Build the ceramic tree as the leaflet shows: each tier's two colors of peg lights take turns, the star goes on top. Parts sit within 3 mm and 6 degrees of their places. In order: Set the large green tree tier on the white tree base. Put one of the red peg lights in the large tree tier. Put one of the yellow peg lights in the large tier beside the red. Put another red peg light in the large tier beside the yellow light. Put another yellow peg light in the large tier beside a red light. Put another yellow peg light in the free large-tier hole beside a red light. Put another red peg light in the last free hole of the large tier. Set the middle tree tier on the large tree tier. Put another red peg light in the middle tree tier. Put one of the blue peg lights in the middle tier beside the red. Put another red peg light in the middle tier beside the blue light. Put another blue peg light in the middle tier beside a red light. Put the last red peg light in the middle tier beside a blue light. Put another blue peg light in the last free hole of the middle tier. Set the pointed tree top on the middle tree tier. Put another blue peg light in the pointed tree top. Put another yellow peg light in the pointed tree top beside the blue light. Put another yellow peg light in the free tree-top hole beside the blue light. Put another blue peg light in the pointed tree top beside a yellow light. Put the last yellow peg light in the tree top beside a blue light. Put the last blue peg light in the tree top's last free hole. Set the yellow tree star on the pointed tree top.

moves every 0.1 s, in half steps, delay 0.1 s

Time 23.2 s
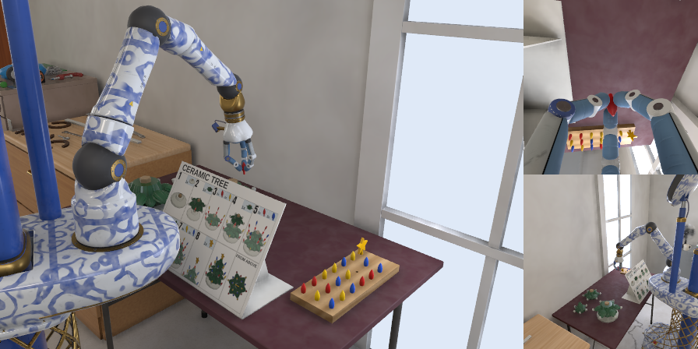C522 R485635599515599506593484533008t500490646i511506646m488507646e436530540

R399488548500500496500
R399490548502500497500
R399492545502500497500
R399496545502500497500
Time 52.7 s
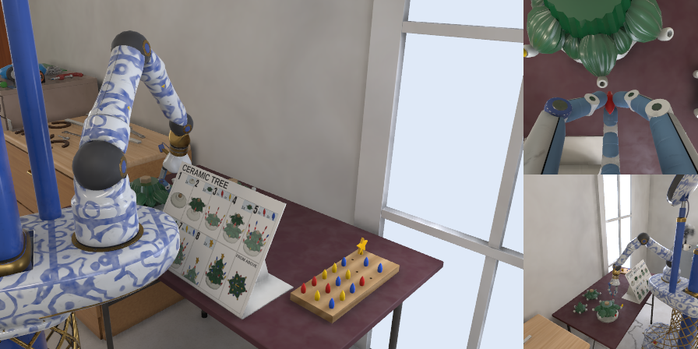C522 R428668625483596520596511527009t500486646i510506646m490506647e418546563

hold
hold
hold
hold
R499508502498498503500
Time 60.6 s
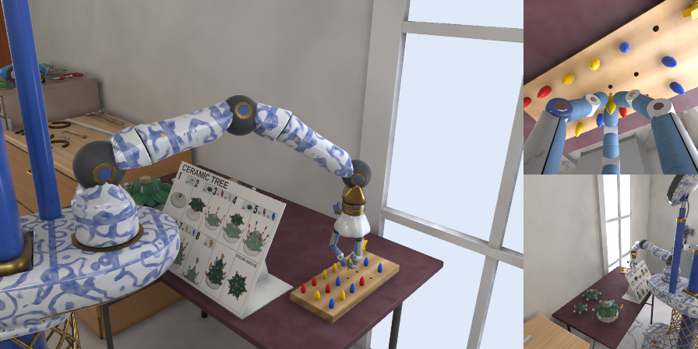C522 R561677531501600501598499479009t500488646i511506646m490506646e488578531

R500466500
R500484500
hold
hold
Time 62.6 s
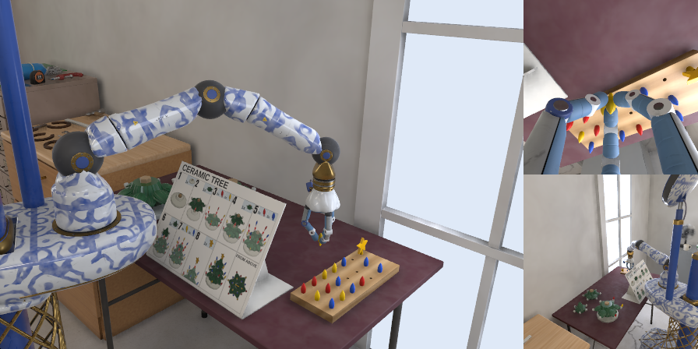C522 R543669548501600500598499479009t500488646i511506646m490506646e468574548

hold
hold
hold
hold
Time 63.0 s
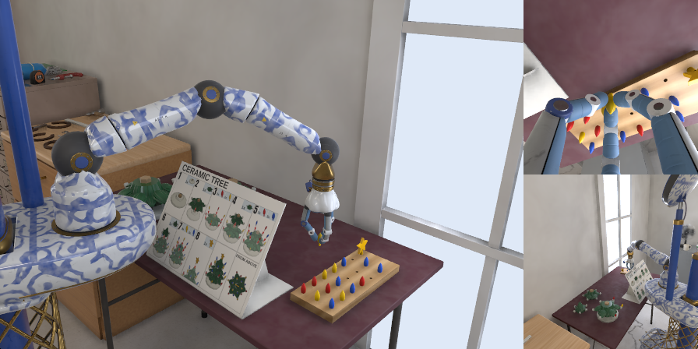C522 R543669548501600500598499479009t500488646i511506646m490506646e468574548

hold
R494496513
R489492526
R473488540498500499500
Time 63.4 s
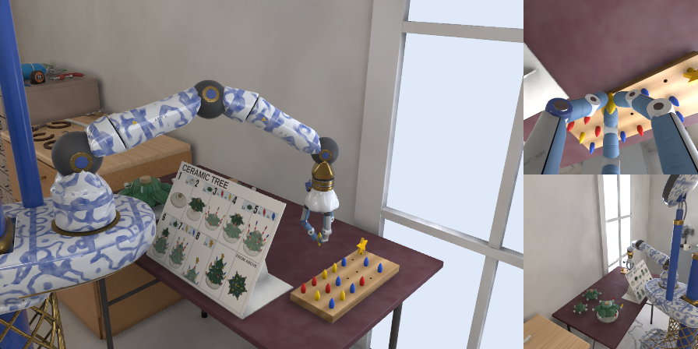C522 R543669549501600500598499479009t500488646i511506646m490506646e468573548

R456486548
R437482560498500499500
R424480568498500499500
R418480571498500499500
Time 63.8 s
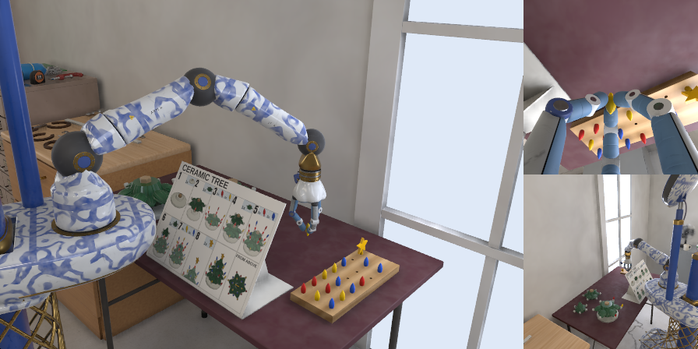C522 R533666560502600500598498479009t500488646i511506646m490506646e460566556

R416480570497500498500
R415480567497500498500
R414480566497500498500e427464542
R414482566e425468538
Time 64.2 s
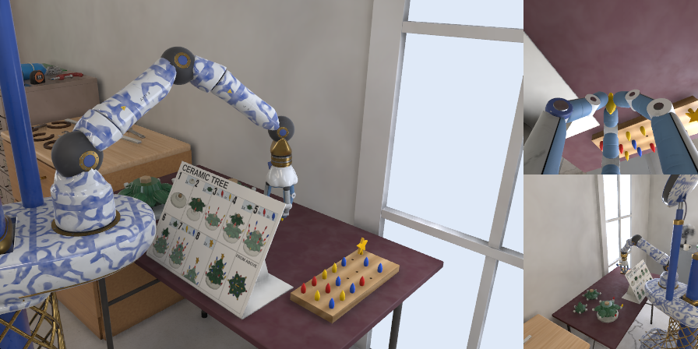C522 R515662575504600498598496479009t500488646i511506646m490506646e446555565

R413482568497500498500
R414482566497500498500
R412484565497500498500
R413486564497500498500
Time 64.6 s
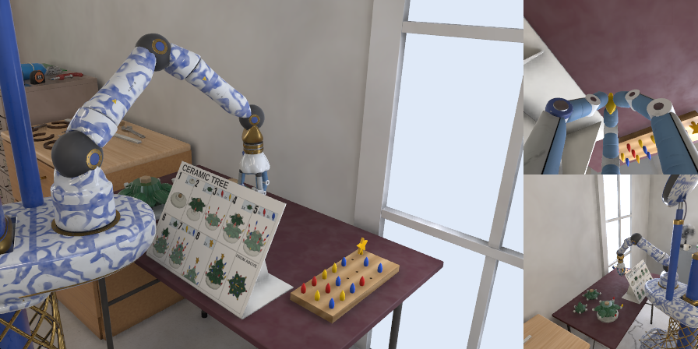C522 R496658589506600496597493479009t500488646i511506646m490506646e429548573

R412484565497500498500
R411486563498500496500t500507497i490496495m510494494
R411486563498500496500
R410486564497500498500
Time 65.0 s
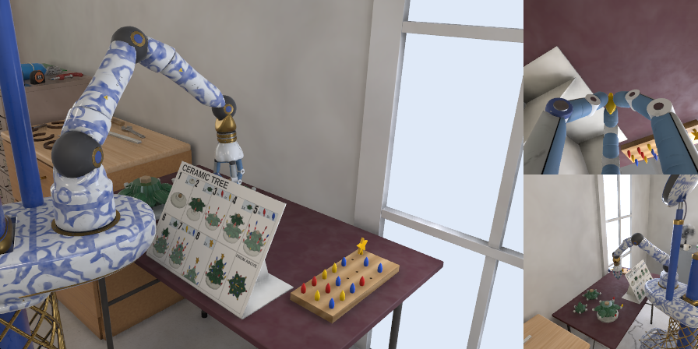C522 R476655603509599494597490479009t500488646i511506646m490506646e413544576

R410488564497500498500e428506517
R410490564497500498500
R410492564496500495500
R410492562
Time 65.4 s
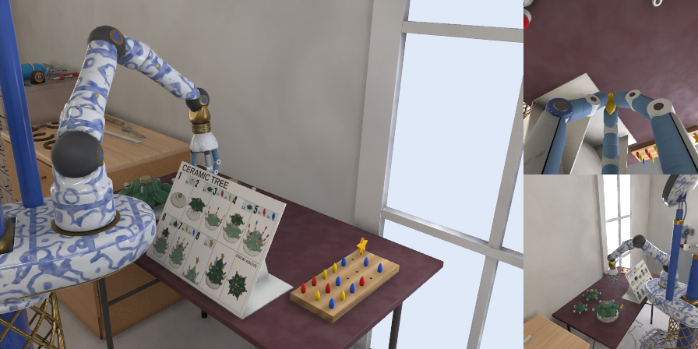C522 R456652617511599491597487479009t500488646i511506646m489506646e397545579

R410492562498500496500
R410494562498500496500
R407496562497500498500
R407498562497500498500
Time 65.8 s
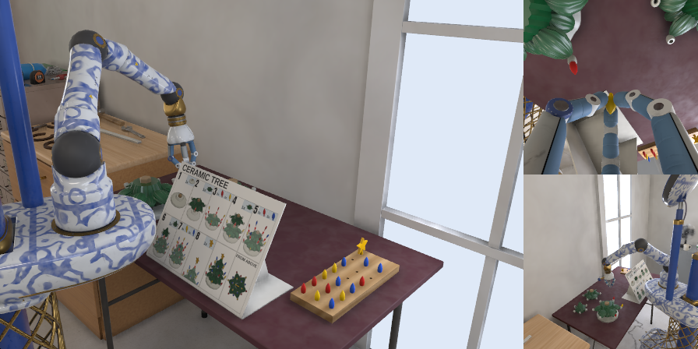C522 R436650630515598489596483480009t500488646i511506646m489506646e384549581

R408500560498500496500
R408502560
R408504560498500499500
R407508558497500498500i491495495e465554518
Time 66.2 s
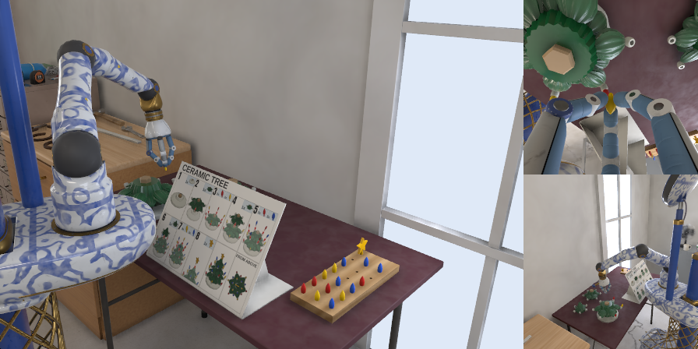C522 R416650644517598487596480480009t500488646i511506646m489506646e375556584

R407512558
R407518555499500497500
R409524552499500497500
R411536548
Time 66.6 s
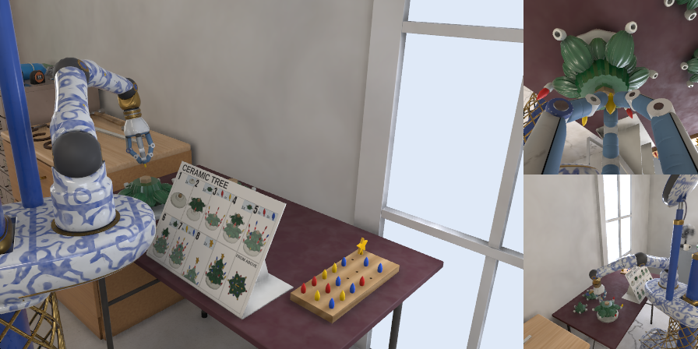C522 R395653656519597484595478480009t500488646i511506646m490506646e369569589

R421546540500500500500
R442550525500500500500
R460550511500500500500
R477540502
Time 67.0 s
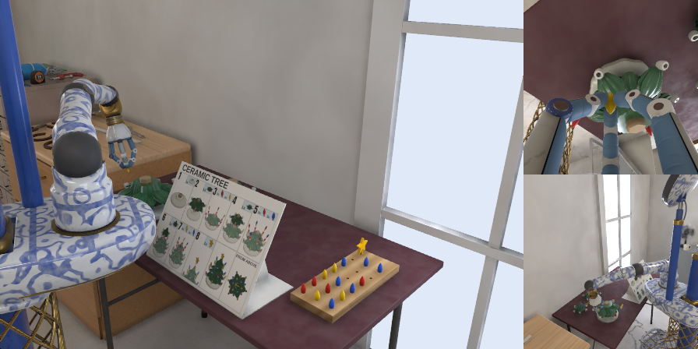C522 R378662664521596484595476481009t500487646i511506646m490506646e369587594

R490528501
R497514501
hold
hold
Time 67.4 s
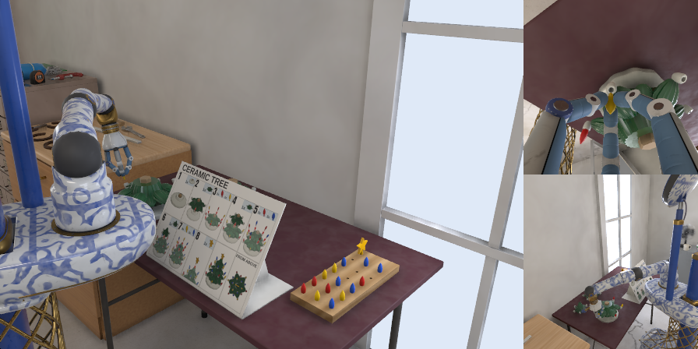C522 R374669664521596484595476480009t500487646i511506646m490506646e369593595

hold
hold
R505506496499500502500
R507514493
R506518494
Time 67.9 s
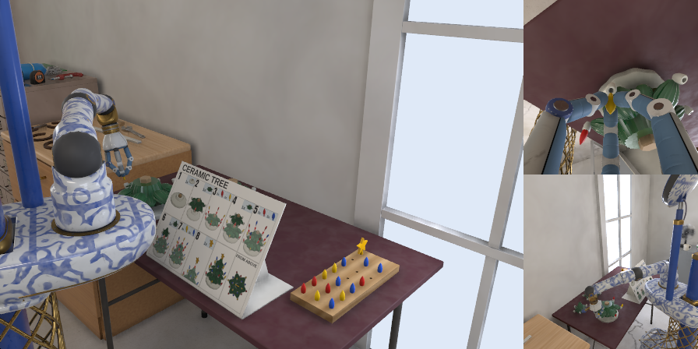C522 R375669664520596483595477481009t500487646i511506646m490506646e369592595

R505518496
R505516496
R505514496
R504508498
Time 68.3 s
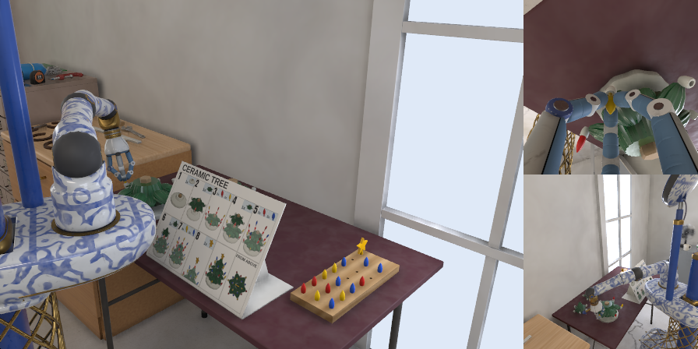C522 R376673663520597483595477481009t500487646i511506646m490506646e368593595

hold
R501500498
hold
hold
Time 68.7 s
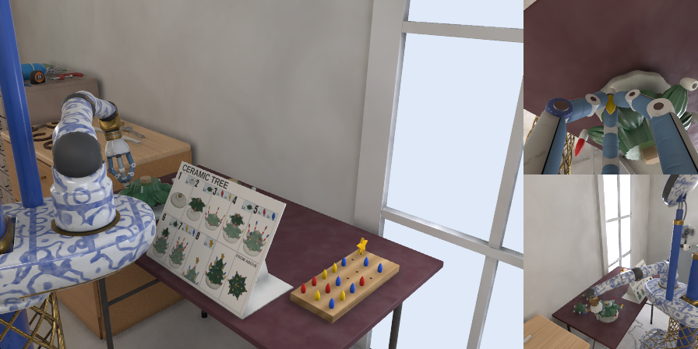C522 R376674663520597483595477481009t500487646i511506646m490506646e368593595

R500500500502500501500t500506497i493496497m507495496
R500498500t500502499i498499499m502498499
Rt500499500i501500500m499500500
R499496502t500499500i501501500m499501500
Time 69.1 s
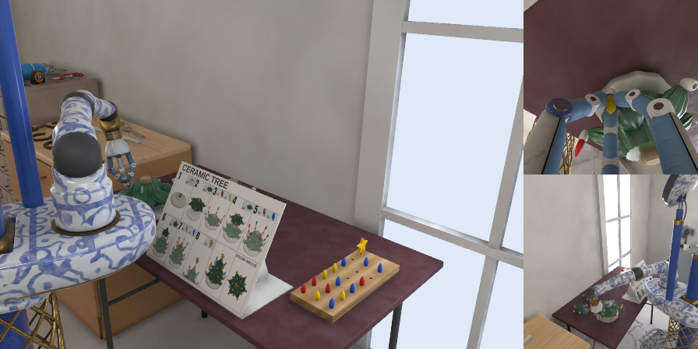C522 R376674663519597484595478480009t500487646i511506646m489506646e368592594

R499494502t500498500i502501500m499501500
R498494499t500498500m498501500
R497488501t500494500i505503500m495503500
R495480504t500493500i506504500m493504500
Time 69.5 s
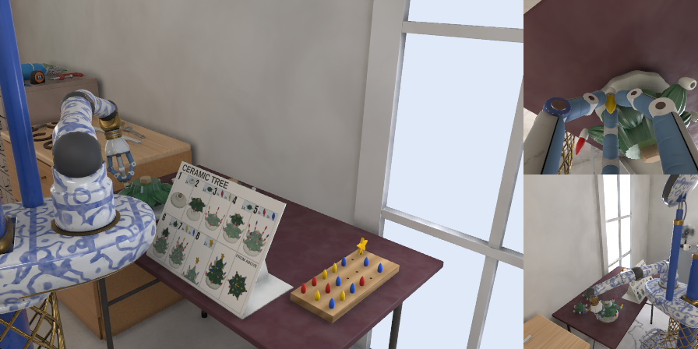C522 R376673663520597484595477480014t500485646i513507646m488507646e368592594

R494468506t500494500
R495462504
R496474502t500498500
Rm499501500
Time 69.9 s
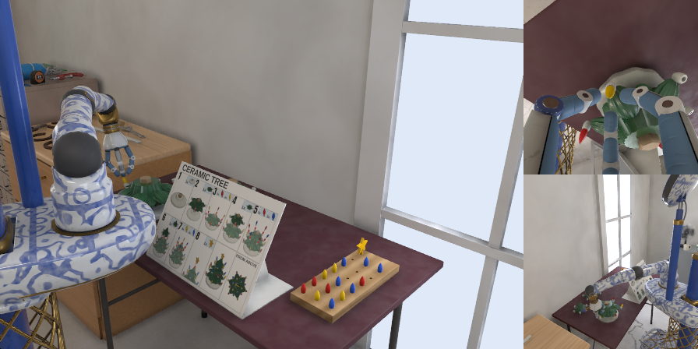C522 R375666664520597484595478480028t500478646i519511646m481511646e369589594

Ri501501500
hold
R503496499
R509484501
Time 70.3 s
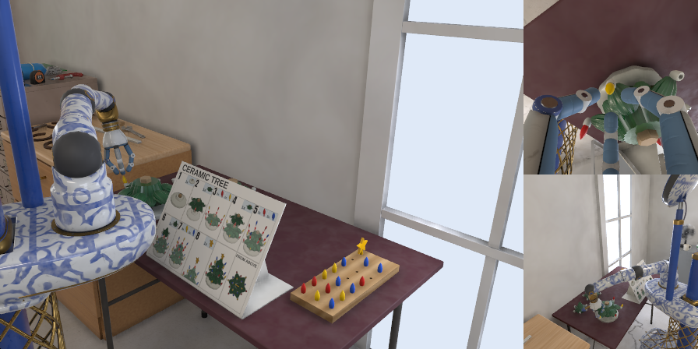C522 R375666664520597484595477480030t500477646i520512646m480512646e369590594

R520472498
R538464488501500503500
R555460476
R573460458502498501500e489418476
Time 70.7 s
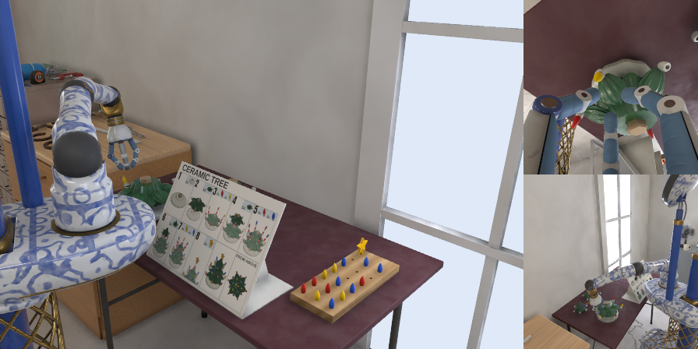C522 R381660662518597484596479480030t500477646i520512646m480512646e369583593

R585466447502496501500
R590472438
R591476437499498502500
R591482437501496503500
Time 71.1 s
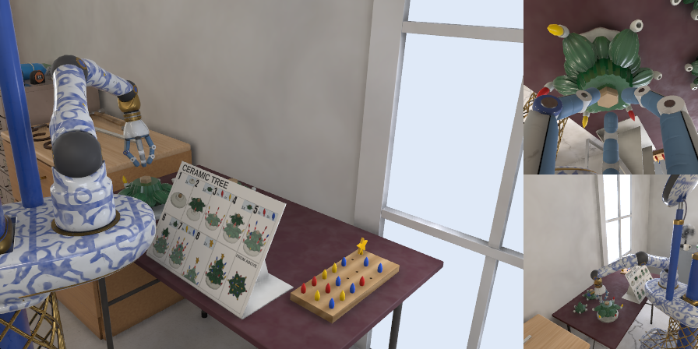C522 R399653651517598486596480482030t500477646i520512646m480512646e369565587

R592484435501496503500
R591488434501496503500
R589490433e533460481
R590492431501498503500e535466482
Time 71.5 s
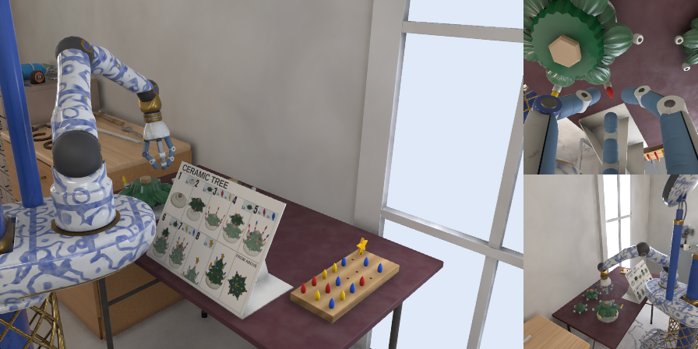C522 R419651637515598488597483485030t500477646i520512646m480512646e376552582

R592492432501496503500
R589494433501496503500
R589496433501496503500
R588498430502496504500
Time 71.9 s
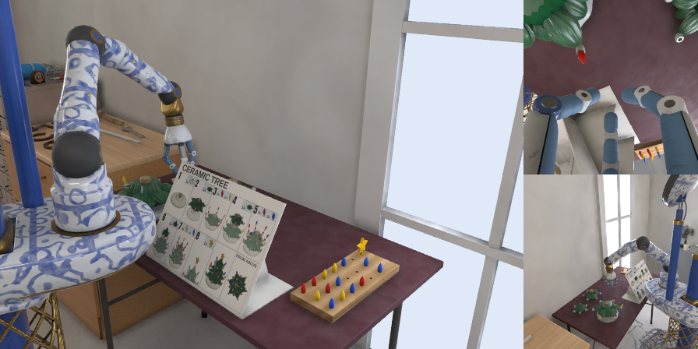C522 R439649622513599489598486487030t500477646i520512646m480512646e385545578

R588500430502496504500
R587502432501496503500
R587502432502496501500
R588504430503496502500
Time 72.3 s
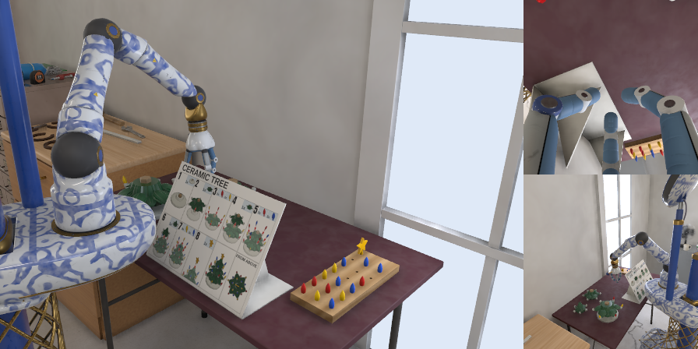C522 R459650608511599491599489490030t500477646i520512646m480512646e398540574

R587504429502496504500
R587506429502496504500e562502487
R587506429502496504500
R587508429502496504500
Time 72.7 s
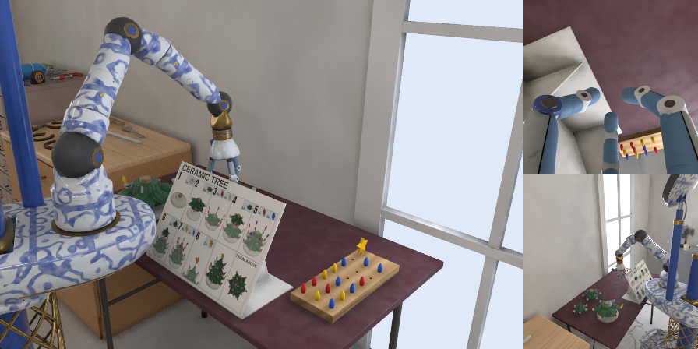C522 R478651592508599494599492493030t500477646i520512646m480512646e413539571

R587510429503496502500
R585512428503496502500
R583514427501496503500
R583514427501496503500
